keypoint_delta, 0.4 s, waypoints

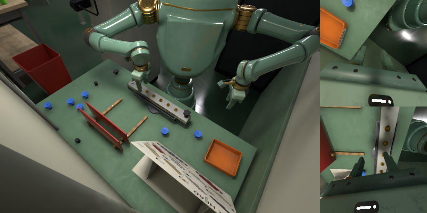R -79 624 583, 0 100 -2, 40 2 92, 56. L 357 627 478, 0 100 0, 20 0 98, 42. Base. Camera 1657, 2 81 58, 100 -2 0

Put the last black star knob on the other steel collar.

R500500500 L500500500501500501501500501 B487514374
